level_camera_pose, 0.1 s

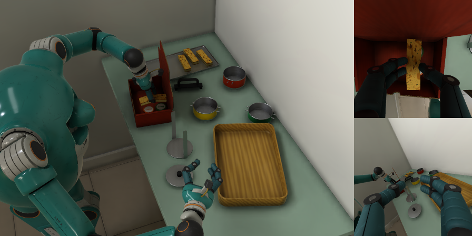R 55 1063 839, 20 7 98, 91 36 -21, 30, tips 0 -24 145, 12 23 147, -12 23 147. L -131 1275 1377, 23 96 14, 18 10 -98, 21, tips 0 19 145, 12 -19 147, -12 -19 146. Base. Camera 2151, -2 71 70, 100 2 0
R514766460520507598591536479030t500500500i500500500m500500500 L467819594523596514518510402021t500500500i500500500m500500500 B500500500

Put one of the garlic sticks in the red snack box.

L467825594523596514517510402019i500501499m500501500
